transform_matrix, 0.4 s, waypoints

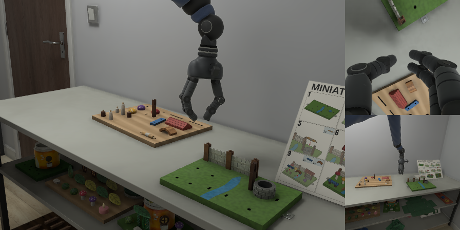R 424 -957 137, -13 3 -99, -66 75 11, 24, tips 0 -24 177, 15 23 178, -15 22 179. Base. Camera -589 -1389 475, 85 44 -30, 47 -88 2
matrix: -0.744 -0.656 -0.129 0.424 -0.664 0.748 0.028 -0.957 0.078 0.106 -0.991 0.137; gripper: 0.024; thumb: 0.000 -0.024 0.177; index: 0.015 0.023 0.178; middle: -0.015 0.022 0.179
base: 0.000 0.000 0.000

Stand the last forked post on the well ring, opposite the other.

matrix: -0.752 -0.648 -0.120 0.510 -0.655 0.755 0.035 -0.840 0.067 0.105 -0.992 0.137
